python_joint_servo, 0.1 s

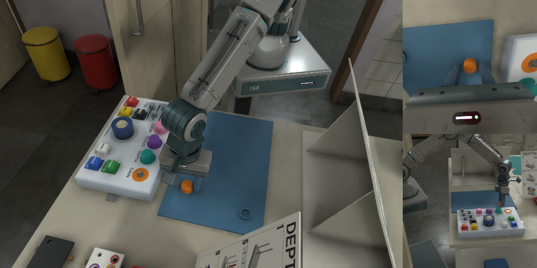R joints 21 50 -26 80 24 55 -29, 550 -360 23, 0 0 -100, -38 -92 0, 41. Torso joints 477. Camera 959 -401 645, -67 12 -73, 17 99 1
arm.servo_j([0.362, 0.880, -0.449, 1.390, 0.419, 0.966, -0.514])
arm.gripper.move(0.041)
torso.move(0.477)

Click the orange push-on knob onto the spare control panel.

arm.servo_j([0.363, 0.885, -0.446, 1.397, 0.421, 0.953, -0.516])
